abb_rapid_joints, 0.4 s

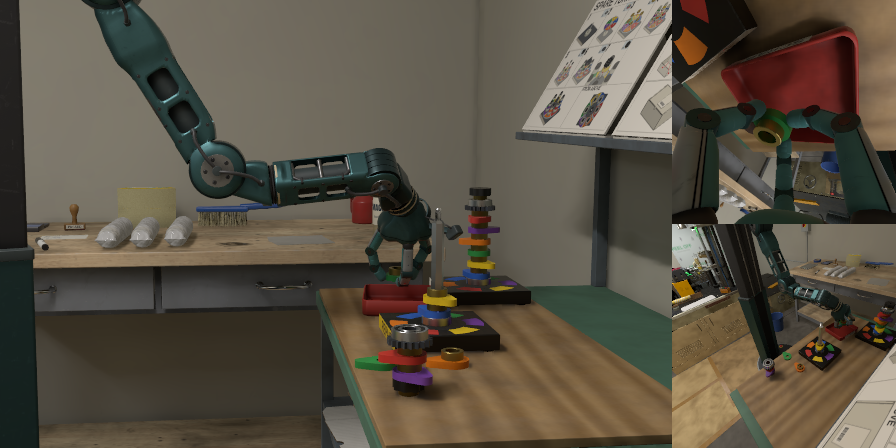R joints 23 23 73 43 -62 146, 588 -80 950, 13 35 -93, -97 -12 -19, 33, tips 0 -31 152, 10 6 146, -27 16 152. Torso joints 823. Base. Camera -276 -1417 1250, 48 87 -13, 88 -48 0
MoveAbsJ [23.0,23.5,73.0,43.3,-61.9,146.2], vmax, fine, tool0;
g_MoveTo 33.0;
Set_thumb [0.0,-30.7,151.9];
Set_index [10.4,6.0,146.4];
Set_middle [-27.5,15.9,152.4];
Set_torso [823.3];
Set_base [0.0,0.0,0.0];

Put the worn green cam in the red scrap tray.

MoveAbsJ [22.3,23.4,70.0,42.7,-59.0,144.2], vmax, fine, tool0;
g_MoveTo 17.8;
Set_thumb [-1.0,-9.7,142.9];
Set_index [4.4,4.0,143.5];
Set_middle [-2.5,-5.1,138.4];
Set_base [0.1,0.0,0.0];
